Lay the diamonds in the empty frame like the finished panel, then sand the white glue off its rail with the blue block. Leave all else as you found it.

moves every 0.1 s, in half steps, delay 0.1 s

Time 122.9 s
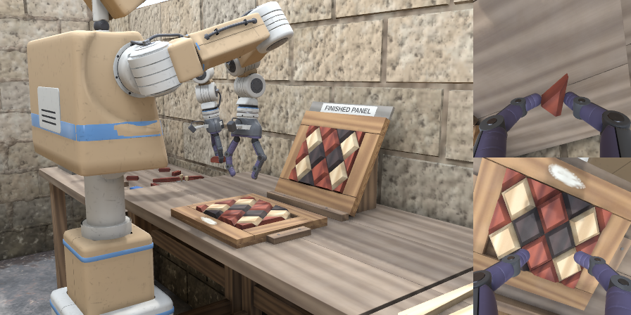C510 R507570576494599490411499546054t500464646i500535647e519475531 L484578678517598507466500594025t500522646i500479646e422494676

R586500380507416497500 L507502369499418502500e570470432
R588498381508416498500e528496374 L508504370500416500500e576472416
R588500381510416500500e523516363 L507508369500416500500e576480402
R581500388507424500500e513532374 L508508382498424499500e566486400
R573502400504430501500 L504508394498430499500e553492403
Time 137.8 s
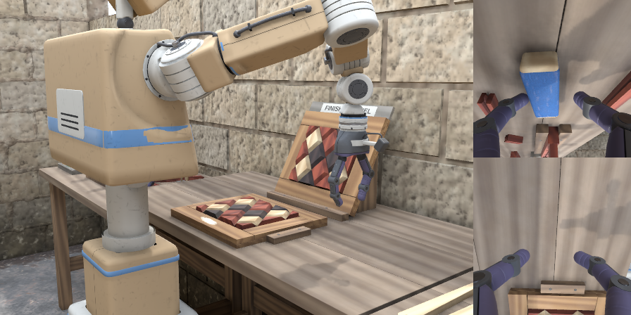C510 R560571513500600500418499443054t500464646i500535647e543479467 L403617735464587534429498430054t500535646i500465648e417532662

L501508496
hold
L496498495
hold
hold
hold
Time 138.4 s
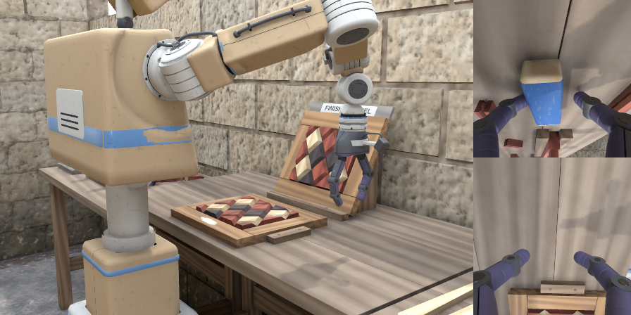C510 R560571513500600500418499443054t500464646i500535647e543479467 L403619735464587534429498430052t500535646i500466647e417534661

hold
L502488501503500499500t500495500i500505500
L507484505504500498500
L505486503t500495500i500505500
Lt500494500i500505500
Lt500494500i500505500
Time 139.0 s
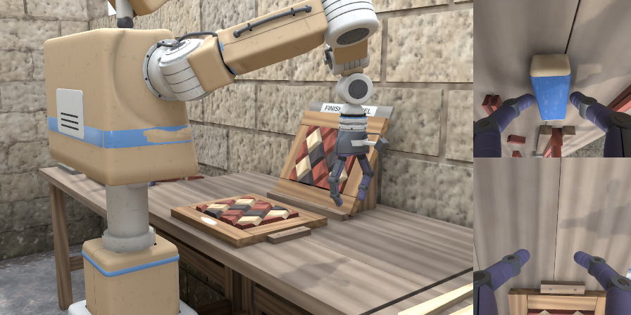C510 R560571513499600500418499443054t500464646i500535647e543479467 L404617737465587535429500430040t500528646i500471647e417533661

Lt500494500i500505500
Lt500497500i500505500
Lt500493498i500511497
Lt500480492i500530488
L499494494502500501500t500468484i500544475
L498480496t500466482i500547472e499476512
L496462495t500466482i500548471e486448527
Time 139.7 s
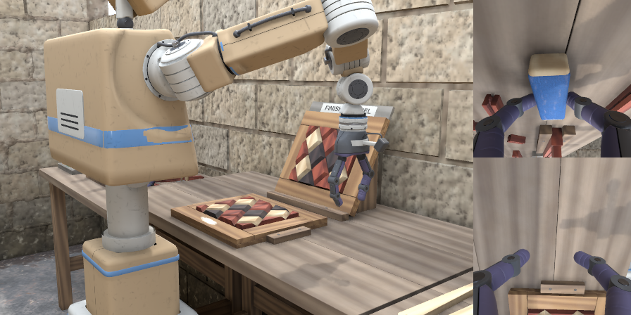C510 R560571513500600500418499443054t500464646i500535647e543479467 L404617737464586536429500430031t500523645i500475646e417532662

L497442493t500467483e464422538
L498426492e449416535
L499412494
L499410494
L499422494500502500500
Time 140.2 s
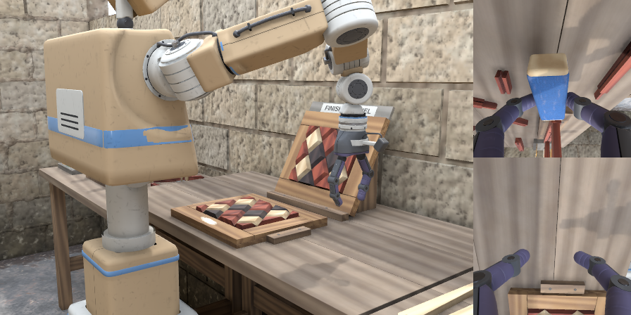C510 R559571513500600500418499443054t500464646i500535647e543479467 L404600737465586536429500430030t500522645i500475646e405511670

L501438491500504500500
L515448479499512502500
L533452462499524502500
L553466440500540500500
L570482419500554500500
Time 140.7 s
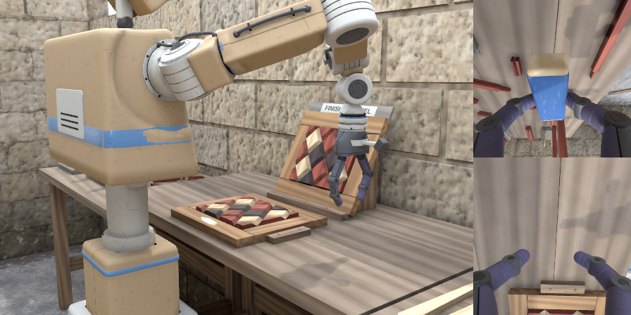C510 R560571513499600500418499443054t500464646i500535647e543479467 L409585732470586540420500440030t500522645i500475646e393501671

L577490405500564500500e460486494
L581490400498568499500
L580492394497570501500
L575492394497568501500
L569494392497568501500
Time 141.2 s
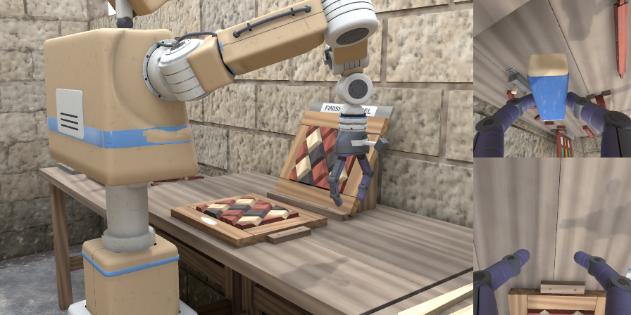C510 R560571513499600500418499443054t500464646i500535647e543479467 L430583707497586551400500495030t500522645i500475646e384499670

L565494392497568501500
L561494389498568499500e505496503
L558496387498568499500e511494502
L556498383497570501500
L553498384497568501500
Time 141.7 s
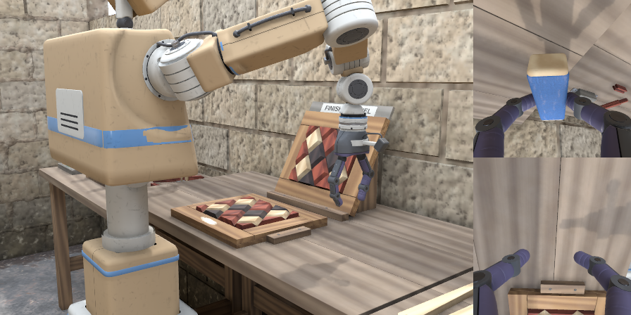C510 R560571513499600500418499443054t500464646i500535647e543479467 L448581678527586543416499554030t500522645i500475646e386498671

L550498381497568501500
L545502378497568501500
L544504372497570501500
L539504376497568501500e548506504
L527502404497552501500
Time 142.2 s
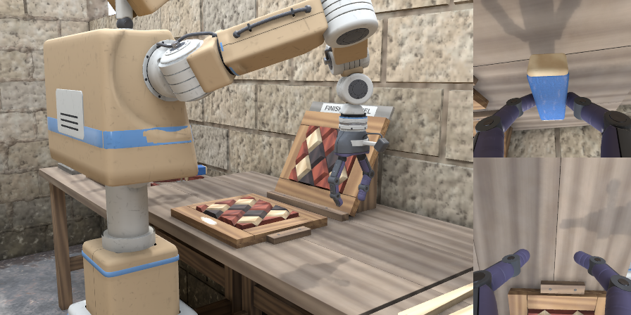C510 R560571513500600500418499443054t500464646i500535647e543479467 L461582647547586519463499593030t500522645i500475646e396500671

L517502429497536501500e538492497
L512502443497528501500e551456493
L513502446498528499500e576412482
L511500456500524500500e580412472
L512500443500532500500e572448472
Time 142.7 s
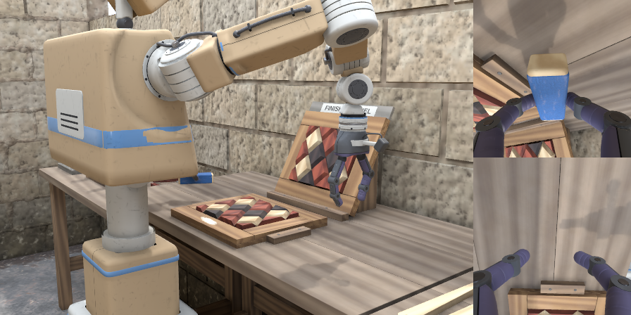C510 R560571513500600500418499443054t500464646i500535647e543479467 L466583629550586503494500600030t500522645i500475646e413486668

L518502403499550502500e585478468
L520504375499564502500e586514469
L519504363498568499500e575544476
L518504357498570499500e571562474
L515504358498568499500e582558459
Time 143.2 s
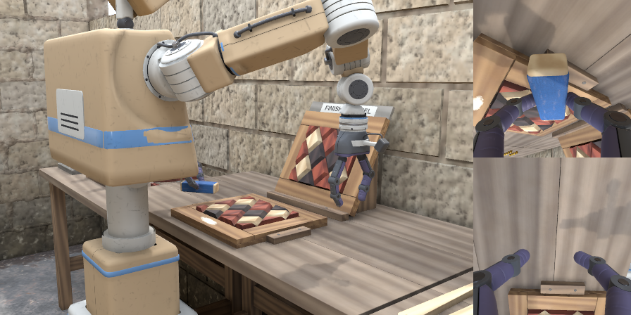C510 R560571513500600500418500443054t500464646i500535647e543479467 L471584600545587479543500590030t500522645i500475646e435491660

L511502364500564500500e585532440
L507500376500558500500e578514432
L502500405498544499500e557510445
L499500448498524499500
L498498479498510499500
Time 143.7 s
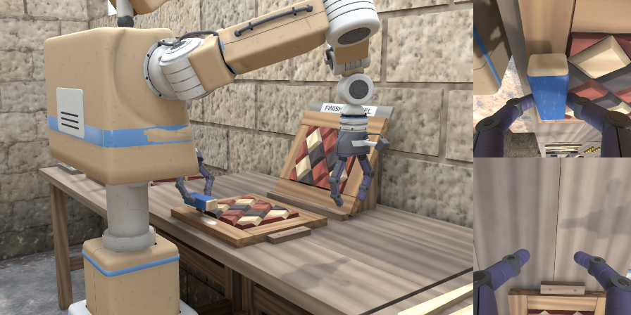C510 R560572513499600500418499443054t500464646i500535647e543479467 L473586569529587460581500559030t500522645i500475646e453496645

hold
hold
hold
hold
hold
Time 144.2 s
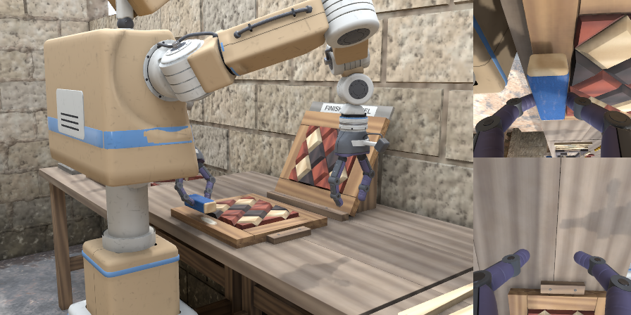C510 R560571513499600500418499443054t500464646i500535647e543479467 L473585568529587459582500557030t500522645i500475646e453496644

L498512499500502500500
L499528497
L498530499
L497524501500500500500
L497516501
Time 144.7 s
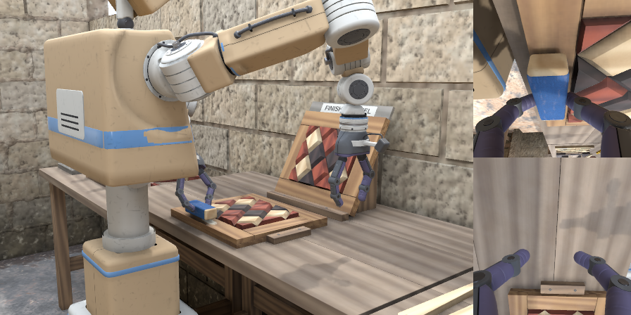C510 R560571513499600500418499443054t500464646i500535647e543479467 L473591567528587459583500556030t500522645i500475646e453502645

L501510496
L516508472
L535506446
L546506430e547506428
L541506436e540502435
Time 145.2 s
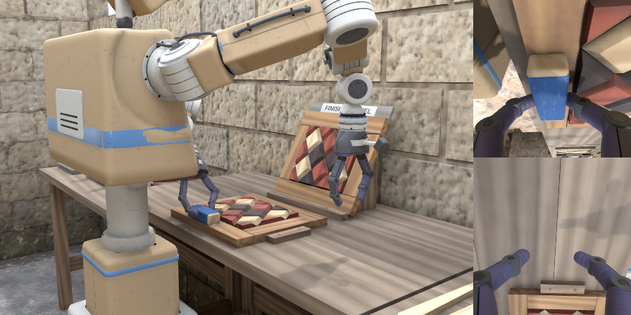C510 R560571513500600500418500443054t500464646i500535647e543479467 L478592561528587458583500556030t500522645i500475646e459503636

L510506482t500468485
L473506535
L452506566
L450506565
L482506519
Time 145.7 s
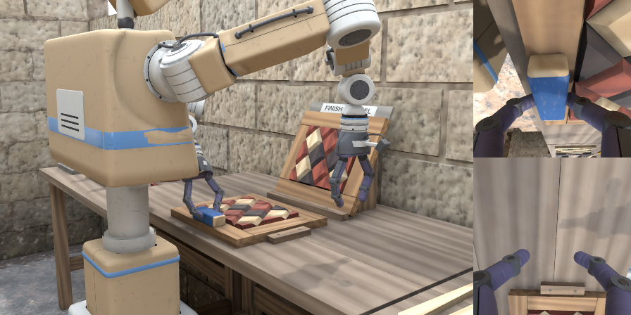C510 R560571513499600500418499443054t500464646i500535647e543479467 L477592563528586458583500556030t500522645i500475646e455503643

L520506468
L542506435t500467483i500547473e545502434
L542506435e539504432
L509506480e511506481
L472506534e480506537
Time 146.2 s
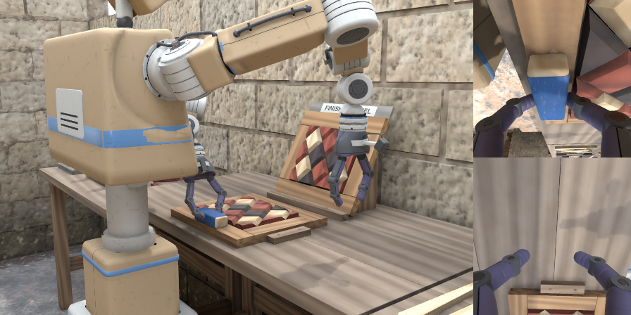C510 R560572513499600500418499443054t500464646i500535647e543479467 L482592555528587458583500556030t500522645i500475646e461503633

L451506568e459504564
L452506567e457506563
L485506519e492502512
L519506465
L541506433
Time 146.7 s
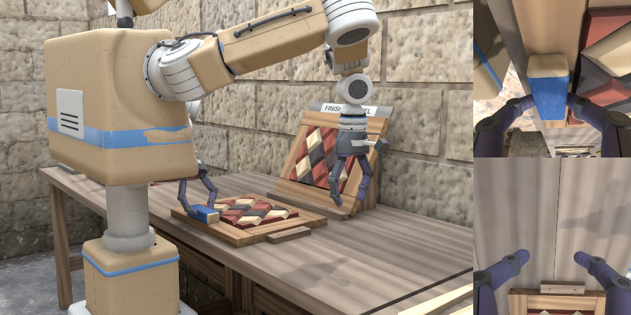C510 R559571513500600500418500443054t500464646i500535647e543479467 L476592564528586458583500556030t500522645i500475646e457503639

L541506436
L509506484
L473506535
L452506566e460504562
L450506565e461498561
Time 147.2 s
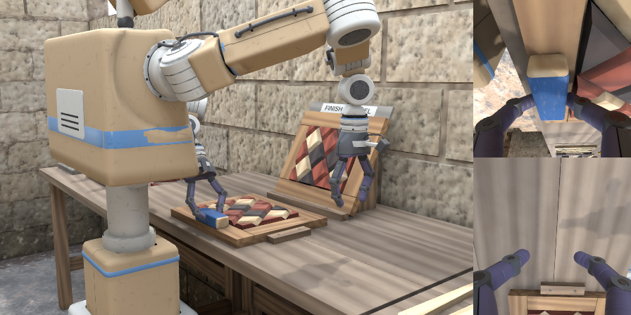C510 R560572513499600500418499443054t500464646i500535647e543479467 L479592559528586458583500556030t500522645i500475646e457503639

L482506519
L520506468
L542506435
L542506435
L508506481
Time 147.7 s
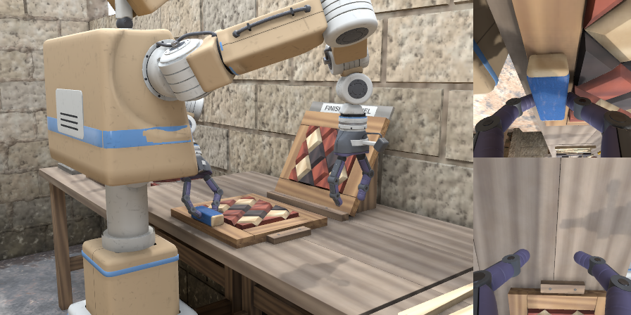C510 R560571513500600500418500443054t500464646i500535647e543479467 L481592557528587458583500556030t500522645i500475646e461503633

L473506535
L451506568e461498563
L452506567
L482506519
L518506466
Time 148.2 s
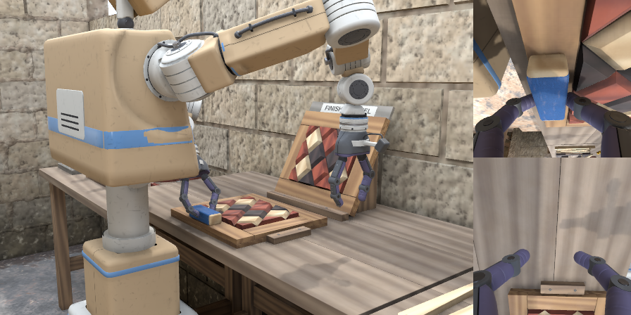C510 R560571513499600500418499443054t500464646i500535647e543479467 L475592565529586458583500556030t500522645i500475646e455503642

L542506435
L542506435
L509506484
L472506537e480502537
L451506568e461498563
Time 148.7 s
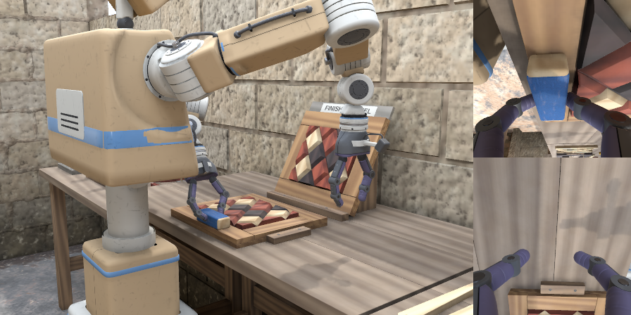C510 R560572513499600500418499443054t500464646i500535647e543479467 L481592556528586458583500556030t500522645i500475646e459503636

L446504575e453498569
L448496569
L451486564
L453472565
L453464565
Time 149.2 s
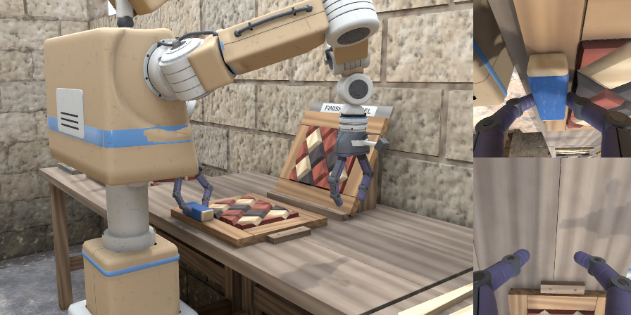C510 R560571513499600500418499443054t500464646i500535647e543479467 L469590574528587459583500556030t500522645i500475646e445500653

L460468555
L469476542
L481488521
L493494507
hold
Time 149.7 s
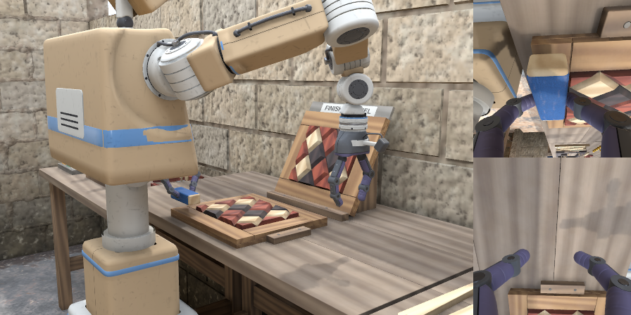C510 R560571513499600500418499443054t500464646i500535647e543479467 L461585585528587459583500556030t500522645i500475646e433496662

L498498499
hold
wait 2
L498500499
hold
hold
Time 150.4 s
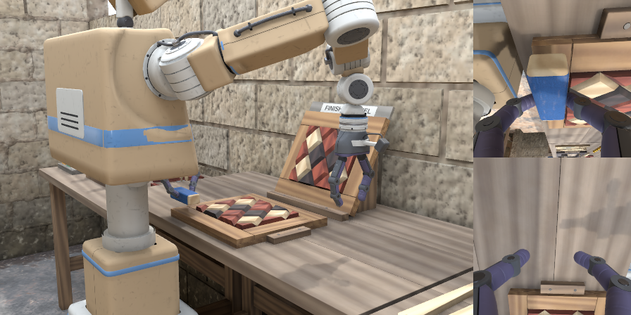C510 R560571513499600500418499443054t500464646i500535647e543479467 L461585585528587459583500556030t500522645i500475646e433496662

hold
L498498511500496500500
L501498527500488500500e470508518
L508496563500470500500e425520536
L510498602500452500500e392516545
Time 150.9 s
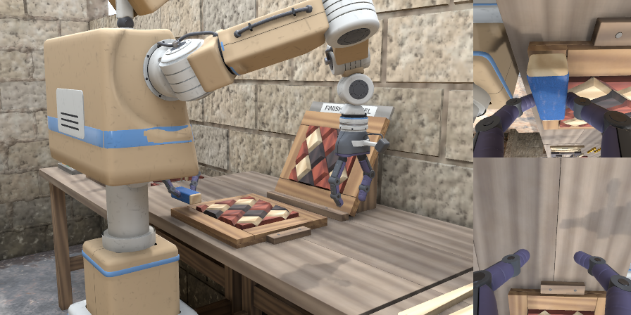C510 R560571513499600500418499443054t500464646i500535647e543479467 L463585591532587462577500564030t500522645i500475646e425498666

L510498633500434500500e369514539
L509500647500426500500
L503500648500424500500
L500498648503420499500
L494498639503422499500
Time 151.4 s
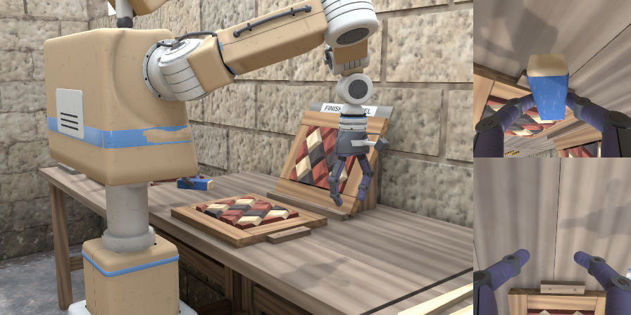C510 R560571513499600500418500443054t500464646i500535647e543479467 L465585629548587488522501598030t500522645i500475646e394500671

L488498637503420499500
L482500633501420498500
L477500625500422500500
L470500622502422501500
L464500616502422501500
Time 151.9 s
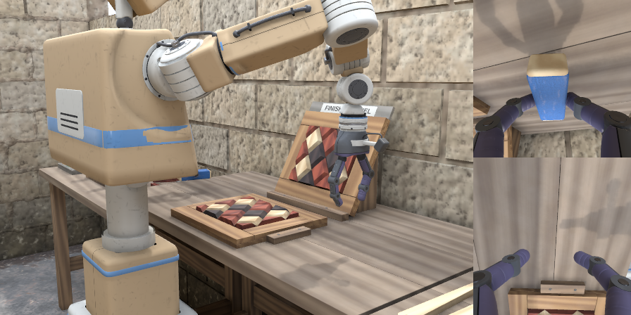C510 R560571513499600500418499443054t500464646i500535647e543479467 L460586665544587523452501588030t500522645i500475646e384500670

L456502613503420499500
L451504610503420499500
L445504605502420501500
L442504599502422501500
L433506595502422501500e533494505
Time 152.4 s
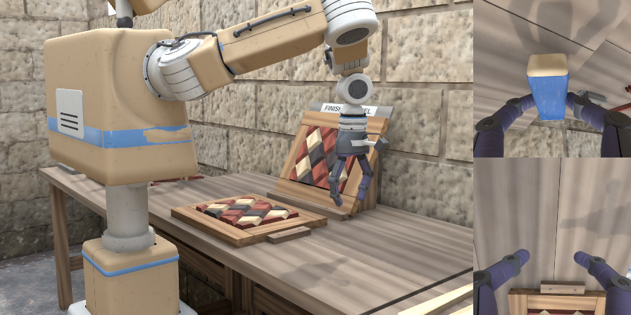C510 R560571513500600500418500443054t500464646i500535647e543479467 L446588695518587546406501535030t500522645i500475646e386500671

L425508592502422501500
L419508590502420501500
L413510584502420501500
L407512579502422501500
L403514574502424501500
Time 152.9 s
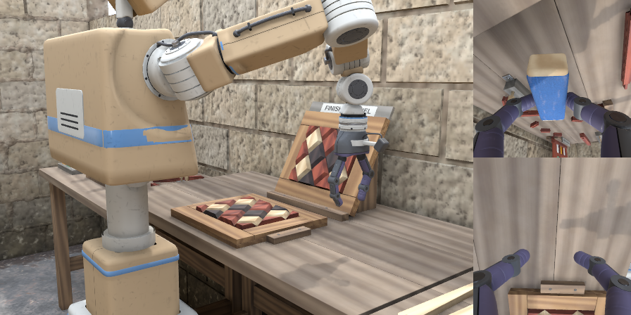C510 R560571513500600500418500443054t500464646i500535647e543479467 L422591718483587546407500464030t500522645i500475646e392502671

L405512564502430501500
L418516548502442501500
L442540531502462501500
L473564515502482501500
L491570503502494501500
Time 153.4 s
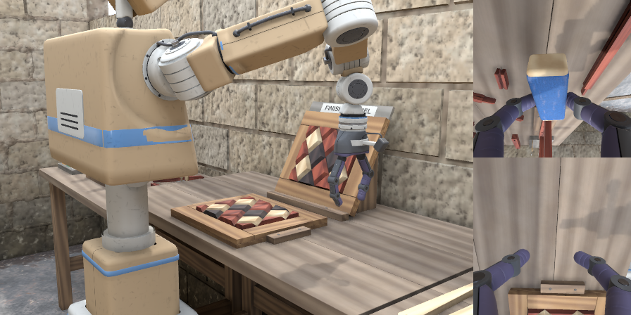C510 R560571513500600500418500443054t500464646i500535647e543479467 L403601730464587534432499427030t500522645i500475646e401511671

L498566499
L502556497
L501546496
L501534496501500498500
L501522496
